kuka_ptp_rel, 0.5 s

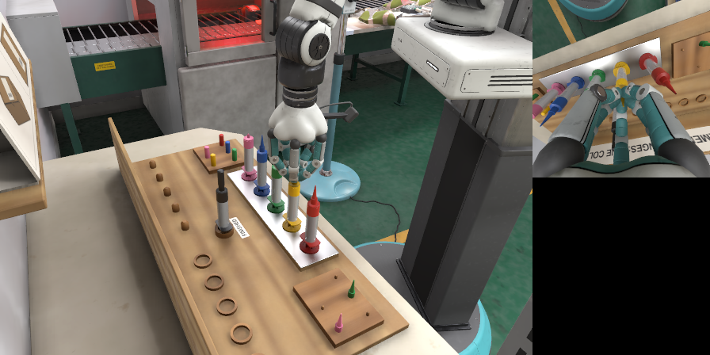R joints -32 33 118 0 28 -10, 446 242 160, 0 0 -100, 75 66 1, 2, tips 0 -8 145, 10 -3 145, 6 8 146, -4 7 145, -6 -2 144. Torso joints 789. Base. Camera 554 879 588, -7 -82 -56, -100 8 1

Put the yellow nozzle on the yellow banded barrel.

PTP_REL {A1 -0.10, A2 0.08, A3 -0.06, A4 -0.04, A5 -0.01, A6 0.13}
GRIP(0.0)
SET_thumb({thumb_x -1.0, thumb_y -6.0, thumb_z 4.4})
SET_index({index_x 3.5, index_y -3.0, index_z 3.0})
SET_middle({middle_x -0.3, middle_y 3.8, middle_z 2.2})
SET_ring({ring_x -4.2, ring_y 8.7, ring_z 7.4})
SET_little({little_x -8.1, little_y -4.2, little_z 7.3})
